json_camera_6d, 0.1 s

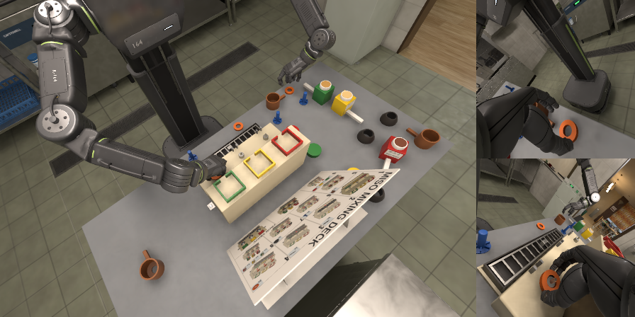R -75 46 732, 9 45 89, 66 -69 29, 33, tips 13 15 105, 20 60 105, 5 61 105, -9 36 47, -18 35 43. L 218 -327 949, 10 47 88, 98 -18 -2, 55, tips 13 -5 104, 20 -73 105, 5 -73 105, -9 -34 55, -18 -32 50. Base. Camera 750, -10 -47 -88
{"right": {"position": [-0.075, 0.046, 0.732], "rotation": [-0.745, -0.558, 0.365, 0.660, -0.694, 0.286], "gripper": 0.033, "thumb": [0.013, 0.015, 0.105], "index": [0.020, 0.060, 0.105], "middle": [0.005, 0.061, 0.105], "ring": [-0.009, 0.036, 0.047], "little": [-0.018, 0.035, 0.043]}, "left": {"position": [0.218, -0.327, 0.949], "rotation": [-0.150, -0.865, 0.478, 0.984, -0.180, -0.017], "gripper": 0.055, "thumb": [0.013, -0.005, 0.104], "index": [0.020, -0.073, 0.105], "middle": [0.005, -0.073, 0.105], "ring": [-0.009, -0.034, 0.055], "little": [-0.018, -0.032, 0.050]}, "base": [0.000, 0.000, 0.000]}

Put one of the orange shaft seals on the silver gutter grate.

{"right": {"position": [-0.075, 0.049, 0.739], "rotation": [-0.745, -0.558, 0.365, 0.661, -0.694, 0.286], "gripper": 0.018, "thumb": [0.014, 0.024, 0.104], "index": [0.020, 0.056, 0.104], "middle": [0.005, 0.055, 0.104], "ring": [-0.009, 0.036, 0.047], "little": [-0.018, 0.035, 0.043]}, "left": {"position": [0.218, -0.327, 0.949], "rotation": [-0.150, -0.865, 0.478, 0.984, -0.180, -0.017], "gripper": 0.055, "thumb": [0.013, -0.006, 0.104], "index": [0.020, -0.073, 0.105], "middle": [0.005, -0.073, 0.105], "ring": [-0.009, -0.034, 0.055], "little": [-0.018, -0.032, 0.050]}, "base": [0.000, 0.000, 0.000]}
